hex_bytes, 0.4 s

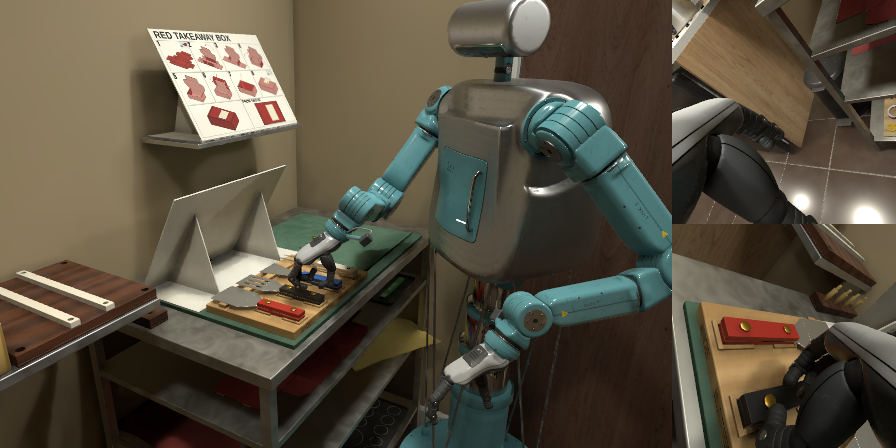R -53 511 1019, -1 100 0, -98 -1 -19, 12, tips 18 28 106, 18 65 108, 7 43 74. L 237 628 759, 0 100 0, 96 0 26, 96, tips 15 12 123, 21 -106 124, 4 -106 125. Base. Camera 1432, 0 32 95, 100 0 0

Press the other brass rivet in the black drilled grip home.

7FE7FE7F780C7F9801F1980183580180F7C9801800800800800800800800800800000800800800800800800800800800800800800
